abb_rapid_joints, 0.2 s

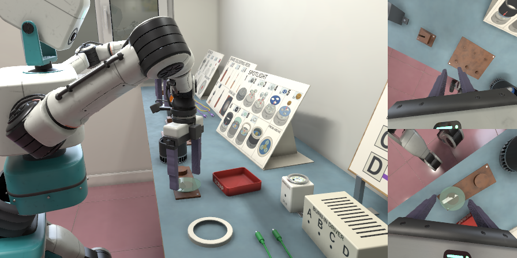R joints 129 33 -128 115 -65 66 120, 395 -152 824, 0 0 -100, 81 59 0, 101. L joints 114 56 -101 85 -78 100 -126, 493 362 911, 0 0 -100, 42 -91 0, 34. Torso joints 216. Base. Camera 103 -953 1243, 35 88 -31, 93 -38 -2
T_ROB_R: MoveAbsJ [128.9,32.9,-127.9,115.5,-64.7,65.6,119.9], vmax, fine, tool0;
T_ROB_R: g_MoveTo 101.2;
T_ROB_L: MoveAbsJ [113.6,56.0,-100.5,84.9,-77.8,100.2,-126.2], vmax, fine, tool0;
T_ROB_L: g_MoveTo 34.3;
Set_torso [215.8];
Set_base [0.0,0.0,0.0];

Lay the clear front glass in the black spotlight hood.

T_ROB_R: MoveAbsJ [127.7,33.0,-127.8,115.7,-66.1,65.2,120.6], vmax, fine, tool0;
Set_base [-0.1,0.0,0.0];
